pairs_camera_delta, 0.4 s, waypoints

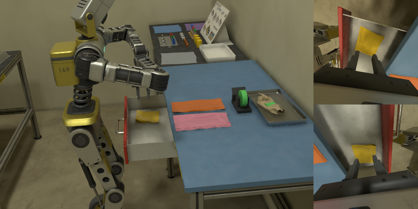R -69 -41 1869, 3 82 57, -100 7 -4, 40. L -75 -84 1957, 5 94 34, 100 -7 4, 38. Base. Camera 1713, -6 -90 -44

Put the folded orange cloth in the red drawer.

R: position x=+10 y=-13 z=-12 rotation rx=-0.3 ry=+0.3 rz=-0.6 grip=-1 | L: position x=+11 y=-12 z=-12 rotation rx=-0.2 ry=+0.4 rz=-0.7 grip=+3 | base forward=+0 left=+0 turn_left=+0.0
